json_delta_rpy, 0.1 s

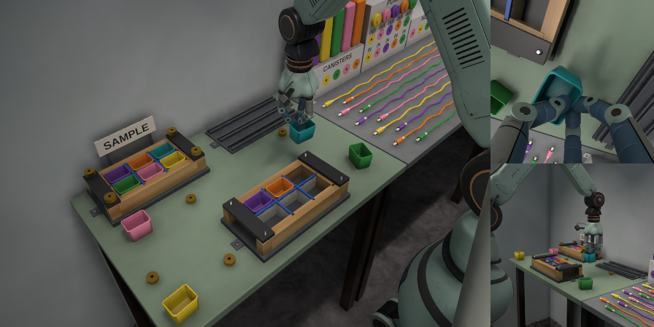R 459 -70 902, 1 -1 -100, 99 -12 1, 0, tips 0 -9 147, 6 5 146, -6 4 146. Base. Camera -93 534 1496, 59 -46 -67, -65 -76 -5

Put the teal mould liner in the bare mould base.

{"arm": {"position": {"x": -16.2, "y": 18.7, "z": 2.6}, "rotation": {"roll": 0.1, "pitch": 0.0, "yaw": 1.3}, "grip": 0.01}}
